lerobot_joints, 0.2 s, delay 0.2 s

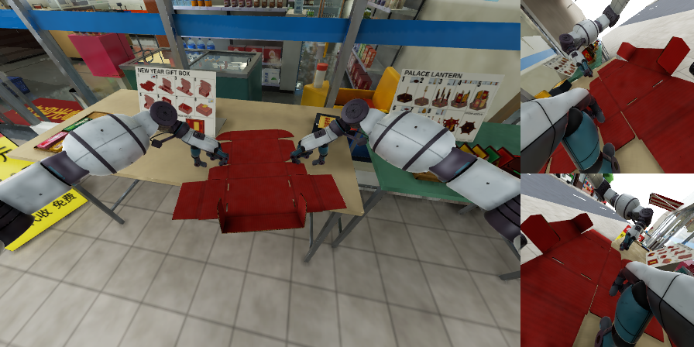R joints 90 48 -63 88 106 -70 -61, 743 -189 835, 0 8 -100, 0 100 8, 30, tips 24 24 134, 25 93 135, 8 54 92. L joints 88 49 -62 89 105 -70 -60, 736 195 831, 0 -8 -100, -1 100 -8, 30, tips 24 -23 133, 24 -93 135, 9 -54 93. Torso joints 396. Base. Head 0 48. Camera 227 0 1345, 67 0 -74, 0 -100 0
{"right_j1.pos": 89.9, "right_j2.pos": 48.4, "right_j3.pos": -63.1, "right_j4.pos": 88.4, "right_j5.pos": 106.0, "right_j6.pos": -69.6, "right_j7.pos": -61.2, "right_grip.pos": 25, "right_thumb_x.pos": 23.8, "right_thumb_y.pos": 23.7, "right_thumb_z.pos": 133.5, "right_index_x.pos": 24.5, "right_index_y.pos": 92.9, "right_index_z.pos": 135.3, "right_middle_x.pos": 8.3, "right_middle_y.pos": 54.4, "right_middle_z.pos": 92.4, "left_j1.pos": 88.3, "left_j2.pos": 49.1, "left_j3.pos": -61.6, "left_j4.pos": 89.4, "left_j5.pos": 105.3, "left_j6.pos": -69.9, "left_j7.pos": -60.4, "left_grip.pos": 25, "left_thumb_x.pos": 23.9, "left_thumb_y.pos": -23.5, "left_thumb_z.pos": 133.4, "left_index_x.pos": 24.4, "left_index_y.pos": -92.8, "left_index_z.pos": 134.9, "left_middle_x.pos": 8.8, "left_middle_y.pos": -54.5, "left_middle_z.pos": 93.0, "t1.pos": 396.5, "forward.pos": 0.0, "left.pos": 0.0, "turn_left.pos": 0.0, "pan.pos": 0.0, "tilt.pos": 47.9}

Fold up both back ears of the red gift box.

{"right_j1.pos": 90.0, "right_j2.pos": 48.2, "right_j3.pos": -63.2, "right_j4.pos": 88.4, "right_j5.pos": 105.8, "right_j6.pos": -69.6, "right_j7.pos": -61.0, "right_grip.pos": 25, "right_thumb_x.pos": 23.8, "right_thumb_y.pos": 23.6, "right_thumb_z.pos": 134.4, "right_index_x.pos": 24.6, "right_index_y.pos": 93.0, "right_index_z.pos": 135.2, "right_middle_x.pos": 8.3, "right_middle_y.pos": 54.4, "right_middle_z.pos": 92.5, "left_j1.pos": 88.2, "left_j2.pos": 49.1, "left_j3.pos": -61.5, "left_j4.pos": 89.2, "left_j5.pos": 105.5, "left_j6.pos": -69.9, "left_j7.pos": -60.7, "left_grip.pos": 25, "left_thumb_x.pos": 24.8, "left_thumb_y.pos": -23.3, "left_thumb_z.pos": 133.0, "left_index_x.pos": 24.1, "left_index_y.pos": -93.4, "left_index_z.pos": 135.3, "left_middle_x.pos": 8.8, "left_middle_y.pos": -54.6, "left_middle_z.pos": 92.5, "t1.pos": 396.5, "forward.pos": 0.4, "left.pos": -40.7, "turn_left.pos": 4.0, "pan.pos": 0.0, "tilt.pos": 47.9}
